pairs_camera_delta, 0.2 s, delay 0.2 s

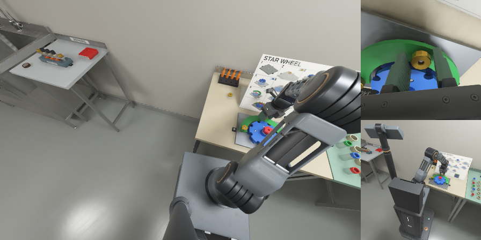R 466 -20 674, 0 50 87, 98 -17 10, 37. Base. Head 12 60. Camera 638, 0 -50 -87

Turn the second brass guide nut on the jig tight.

position x=+0 y=+0 z=+0 rotation rx=+0.0 ry=-26.5 rz=-46.0 | base forward=+0 left=+0 turn_left=+0.0
